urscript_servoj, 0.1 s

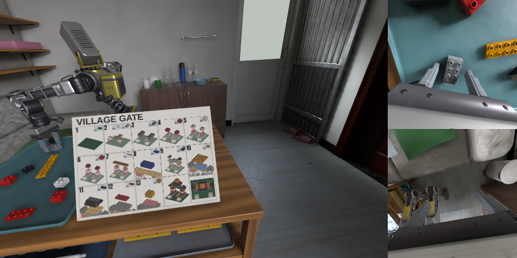R joints 44 97 -23 128 -73 103 -144, 281 -371 952, 0 0 -100, 0 -100 0, 110. L joints 82 9 97 131 100 91 31, 131 489 805, 0 0 -100, 16 99 0, 62. Torso joints 303. Base. Camera -519 1271 1210, -9 -89 -44, -99 12 -5
servoj([0.7611, 1.6955, -0.4040, 2.2313, -1.2720, 1.7952, -2.5167]) # right
rq_move(0) # right
servoj([1.4333, 0.1579, 1.6965, 2.2787, 1.7473, 1.5820, 0.5362]) # left
rq_move(110) # left
set_torso([0.303])
set_base([0.000, 0.000, 0.0000])

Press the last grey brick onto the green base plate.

set_base([0.000, 0.000, -0.0003])
